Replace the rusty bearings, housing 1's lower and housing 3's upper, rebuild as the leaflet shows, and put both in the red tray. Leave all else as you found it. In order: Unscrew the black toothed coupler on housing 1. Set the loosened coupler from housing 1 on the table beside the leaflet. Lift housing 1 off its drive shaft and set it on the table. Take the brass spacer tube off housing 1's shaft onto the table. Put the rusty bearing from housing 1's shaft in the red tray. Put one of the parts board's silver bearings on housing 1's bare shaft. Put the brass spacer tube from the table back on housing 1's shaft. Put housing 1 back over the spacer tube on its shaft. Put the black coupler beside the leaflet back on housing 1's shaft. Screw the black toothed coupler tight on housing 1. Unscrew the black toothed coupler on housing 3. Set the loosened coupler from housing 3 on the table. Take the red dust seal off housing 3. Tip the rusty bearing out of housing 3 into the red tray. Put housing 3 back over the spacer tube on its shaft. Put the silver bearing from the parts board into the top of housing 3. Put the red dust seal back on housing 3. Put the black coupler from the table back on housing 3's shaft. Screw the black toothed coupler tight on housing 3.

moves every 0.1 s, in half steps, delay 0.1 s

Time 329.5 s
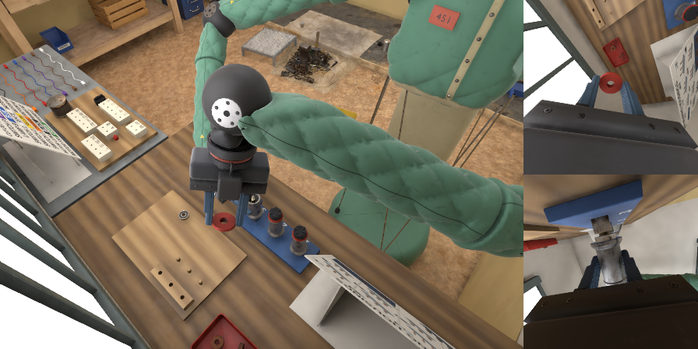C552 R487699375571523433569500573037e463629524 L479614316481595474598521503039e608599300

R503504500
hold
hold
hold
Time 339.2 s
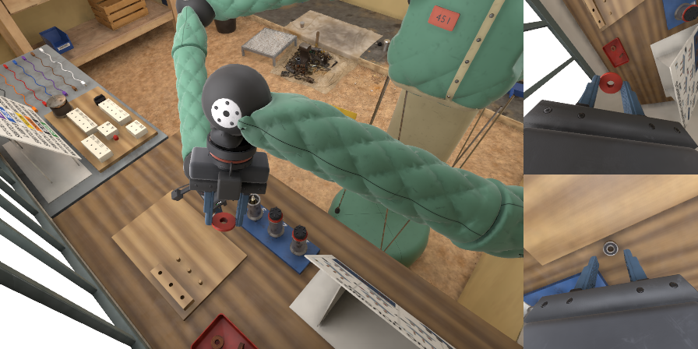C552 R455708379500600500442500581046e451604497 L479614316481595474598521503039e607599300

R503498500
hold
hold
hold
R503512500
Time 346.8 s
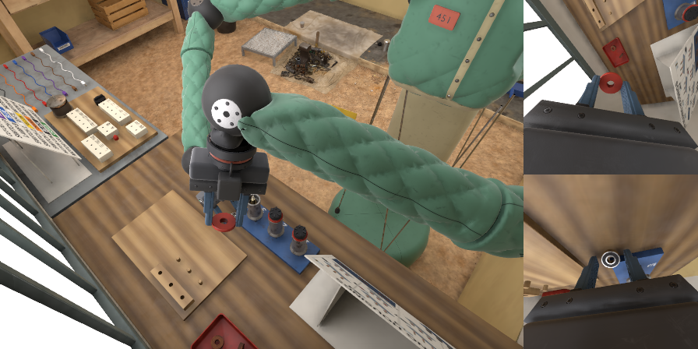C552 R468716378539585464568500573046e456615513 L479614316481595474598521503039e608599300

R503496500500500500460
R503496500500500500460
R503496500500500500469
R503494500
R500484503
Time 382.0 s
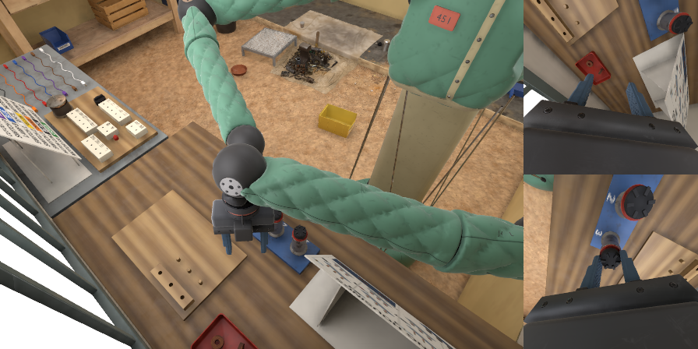C552 R486686376500600499479499402033e452608496 L485651320497598482600504503060e610616303

R503498500502606499515
R504498502502578499508
R504498502500536500500
hold
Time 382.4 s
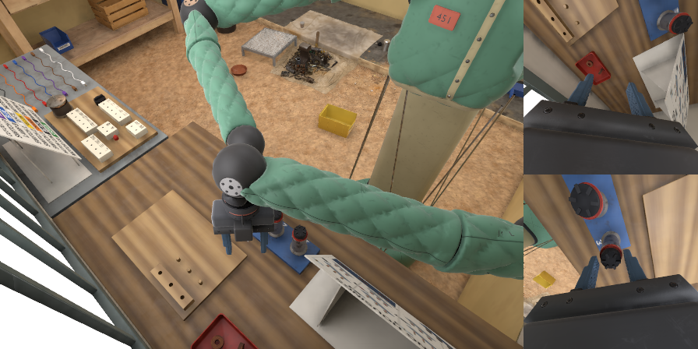C552 R486686376501600500418500443044e453611497 L485651320497598482600504503060e610616303

hold
hold
R503496500500454500500
R503496500501408502500e496486483
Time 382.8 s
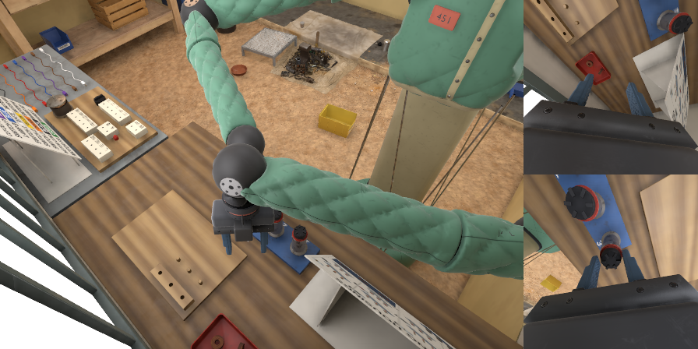C552 R486686376500600499419500441041e453611497 L485651320497598482600504503060e610616303

R503496500501392502500
R503496500500390500500
R503498500500392500500
R503496500500390500500e497488487
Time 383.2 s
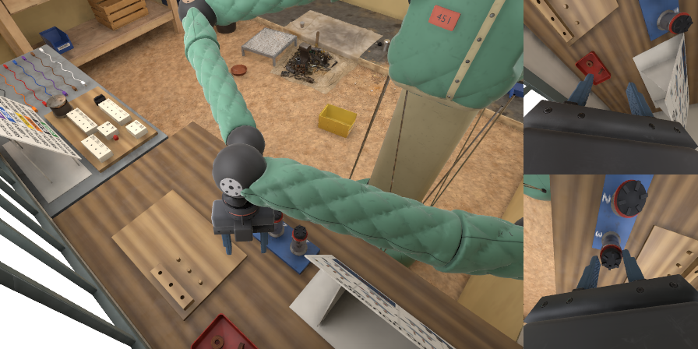C552 R486686376500600500496500400041e452607496 L485651320497598482600504503060e610616303

R503496500500388500500
R503496500498388501500
R503498500498392501500e497488487
R503496500500390500500
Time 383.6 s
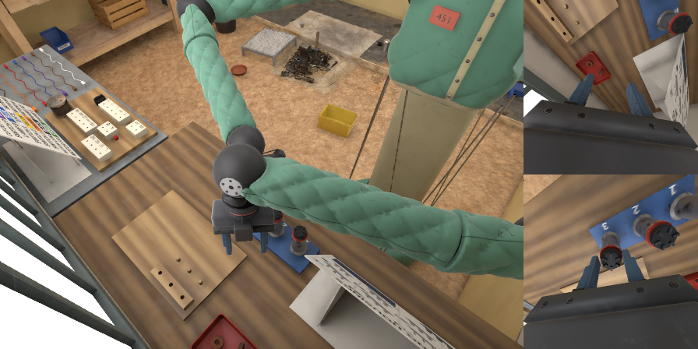C552 R486686376500600500564500423041e452605495 L485651320497598482600504503060e610616303

R503496500500390500500
R503496500500390500500
R504496502500392500500e498490486
R503496500500390500500
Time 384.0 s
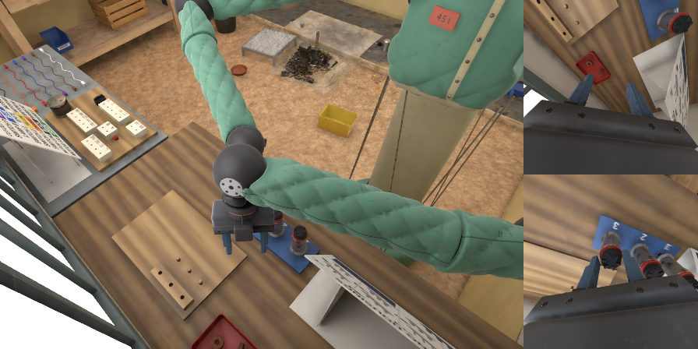C552 R486686376500600500600500506041e451601494 L485651320497598482600504503060e610616303

R503496500500392500500
R503498500500388500500e497488487
R503498500498392501500
R503496500498392501500
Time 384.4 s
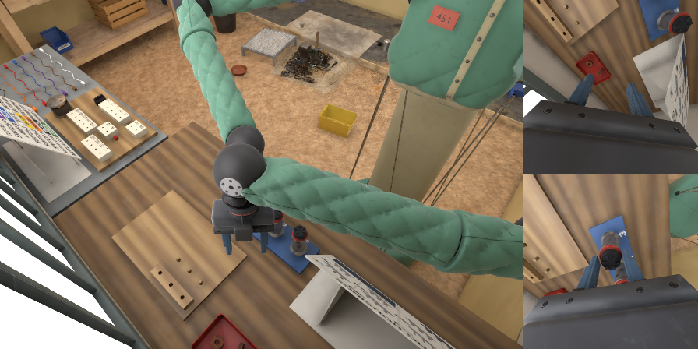C552 R486686376500600500571500570041e451599494 L485651320497598482600504503060e610616303

R504496502500392500500
R504496502500390500500e499488483
R503496500500390500500
R502496499500390500500
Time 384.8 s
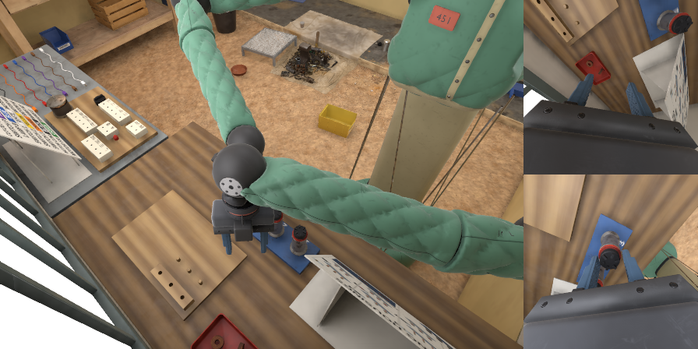C552 R486686376500600499498501600041e450596493 L485651320497598482600504503060e610616303

R503498500501390502500
R503496500498392501500e500492482
R503496500500392500500
R504496502500390500500
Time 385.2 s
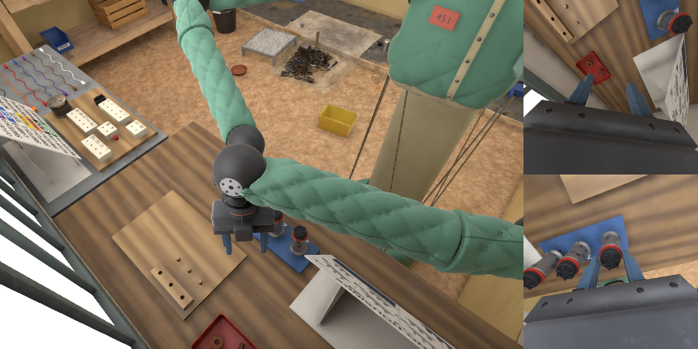C552 R486686376500600500418500558041e450592492 L485651320497598482600504503060e610616303

R504498502500392500460e498490486
R501496502500422500500
R502496499501466502500
hold
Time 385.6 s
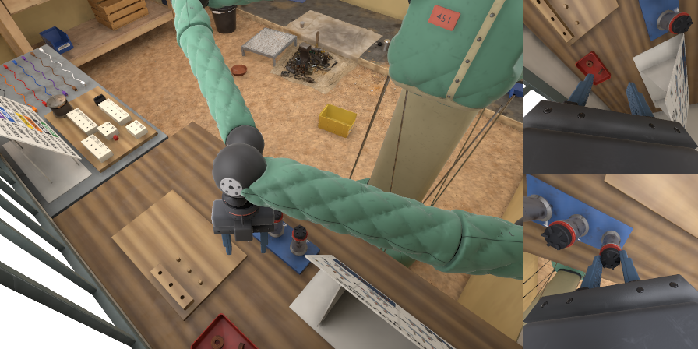C552 R486686376501600500400501506032e450590491 L485651320497598482600504503060e610616303

R503496500498500501500
hold
hold
R503496500500546500500
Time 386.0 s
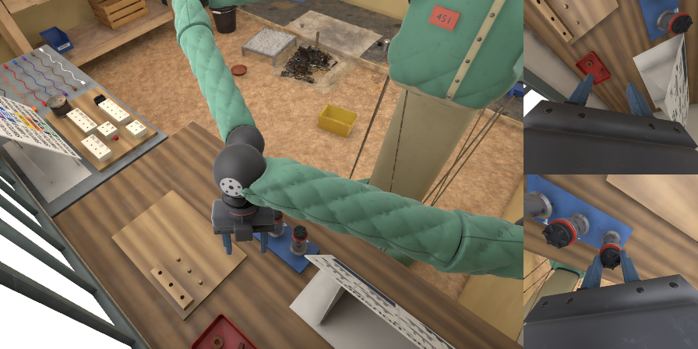C552 R486686376501600500400501506031e450590491 L485651320497598482600504503060e610616303

R503496500500592500500
R503496500501610502500
R503496500501608502500e501514492
R501496502501608502500
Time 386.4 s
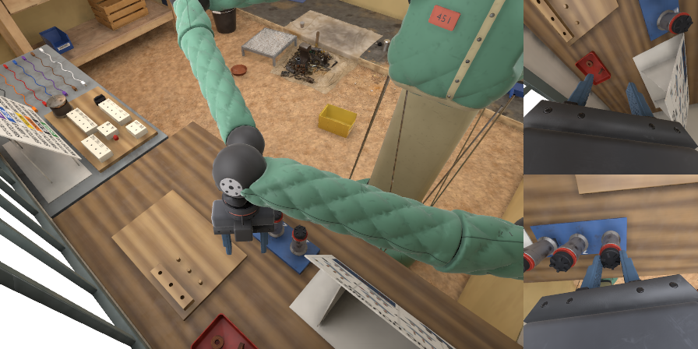C552 R486686376501600500431501573031e450593492 L485651320497598482600504503060e610616303

R501496502501608502500
R501496502501608502500e501512492
R501496502501610502500
R501496502501608502500
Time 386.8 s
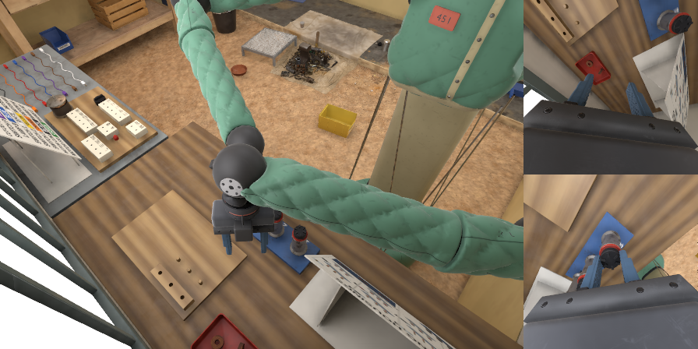C552 R486686376501600499506501600031e450596493 L485651320497598482600504503060e610616303

R501496502501610502500
R504496502503608500500e501512489
R504496502503608500500
R504496502503610500500
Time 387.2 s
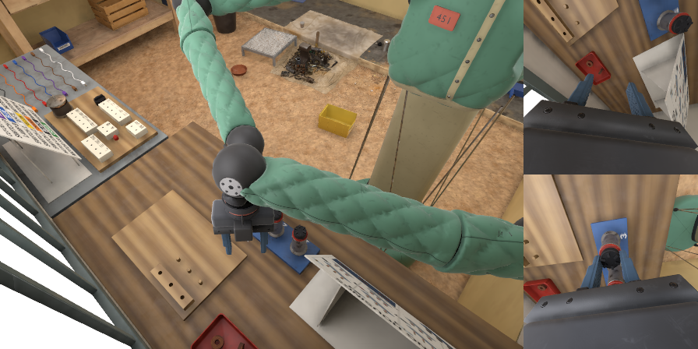C552 R486686376501600499570500571031e450598494 L485651320497598482600504503060e610616303

R504496502503610500500
R504496502503610500500e501514492
R504496502502610499500
R504496502502608499500
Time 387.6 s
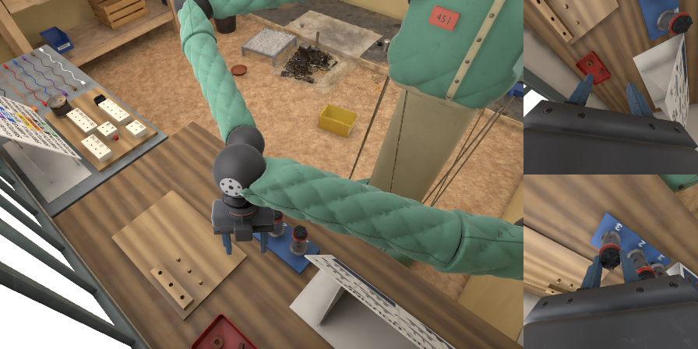C552 R486686376500600499599500487031e451601495 L485651320497598482600504503060e610616303

R504496502502612499500
R504496502502610499500e502514490
R506496501502608499500
R506496501503610500500
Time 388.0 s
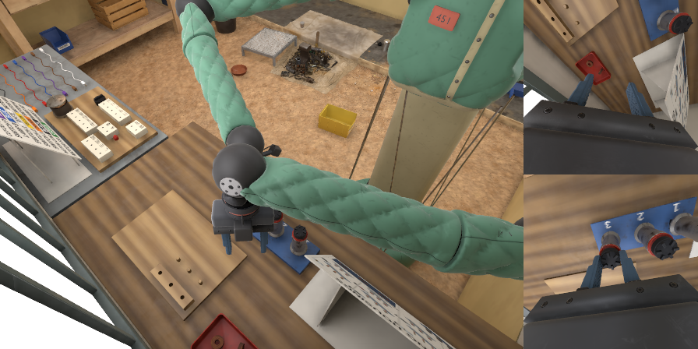C552 R486686376500600499565499424031e451604496 L485651320497598482600504503060e610616303

R504496499502610499500
R503496500500612500500e504518492
R504496502500608500500
R503496500500608500500
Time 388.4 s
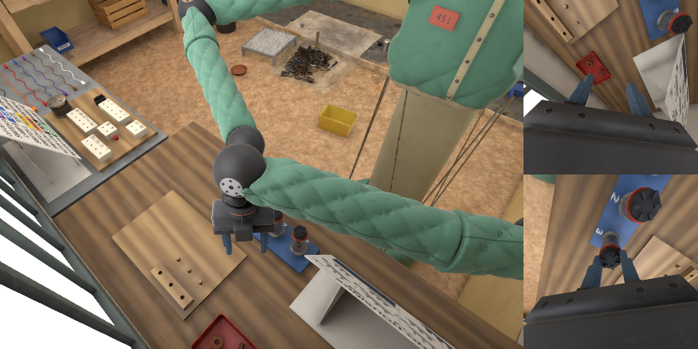C552 R486686376500600500478500402031e452608496 L485651320497598482600504503060e610616303

R503496500500610500500e504518492
R503496500500612500515
R503496500500580500509
R504496502500536500500
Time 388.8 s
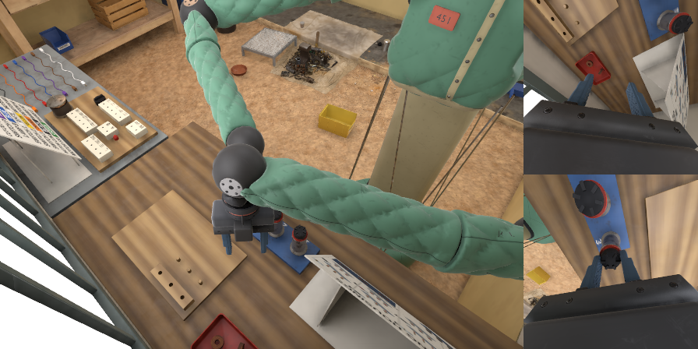C552 R486686376501600500420500441041e453611497 L485651320497598482600504503060e610616303

hold
hold
hold
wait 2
R503470500
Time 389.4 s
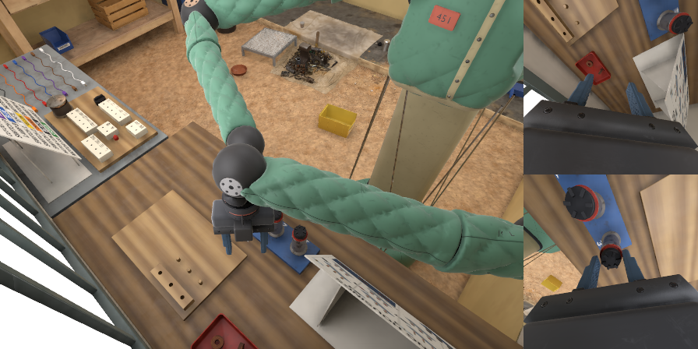C552 R486686376501600500417500444041e453611497 L485651320497598482600504503060e610616303

R504444502501498502525
R519424510500488500500e495472497
R535420517500478500500e493466501
R541426521500474500500
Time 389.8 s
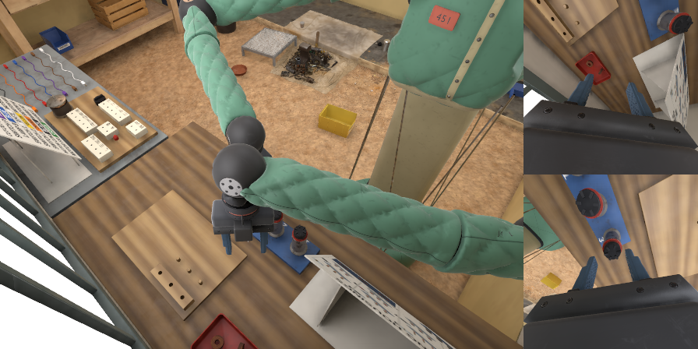C552 R488674378500600500420500440066e452605498 L485651320497598482600504503060e610616303

R541436521500476500500
R531456516500484500500
R519474510
R509488505
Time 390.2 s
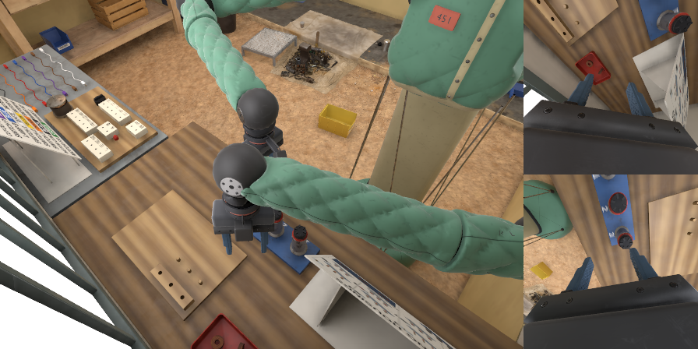C552 R495663382500600499430500429066e451601500 L486651320497598482600504503060e610616303

R504494502500498500500
hold
hold
hold
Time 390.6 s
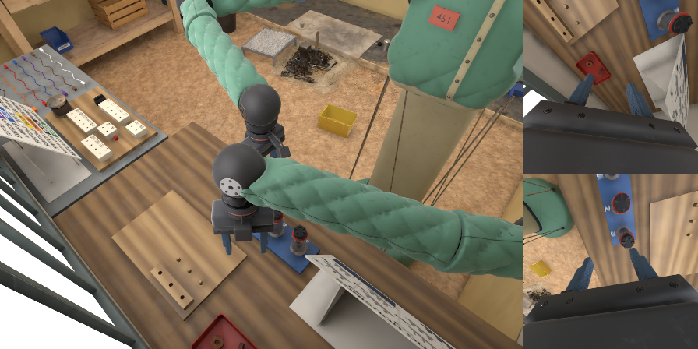C552 R495662382500600499431500428066e451601500 L485651320497598482600504503060e610616303

hold
hold
hold
hold
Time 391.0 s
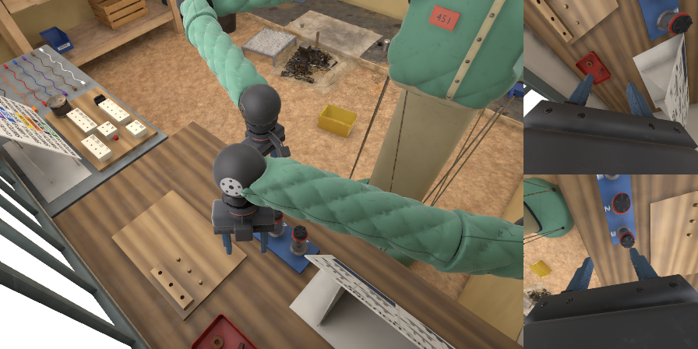C552 R495662382500600499431500428066e451601500 L485651320497598482600504503060e610616303

hold
hold
hold
hold
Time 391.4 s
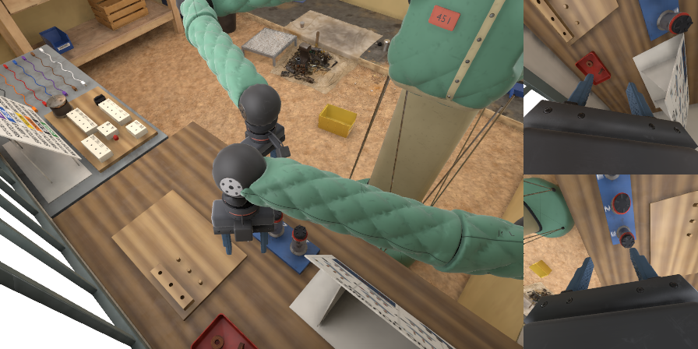C552 R495662382500600499431500428066e451601500 L485651320497598482600504503060e610616303

done
